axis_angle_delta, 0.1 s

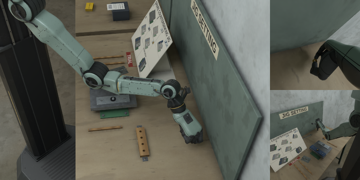R 770 263 33, 1 0 -100, 99 -11 1, 4, tips 22 39 128, 24 71 131, 8 53 76, -14 51 67. Base. Camera 1232 -551 1223, -50 51 -70, 71 70 0

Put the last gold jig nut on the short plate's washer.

position: -3.2 -0.8 0.7; rotation: -0.01 0.08 1.00 6.0; gripper: 0.0; thumb: 0.0 0.4 -0.2; index: 0.1 -0.3 -0.1; middle: 0.0 0.0 0.0; ring: 0.0 0.0 0.0
base: 0.0 0.0 0.0
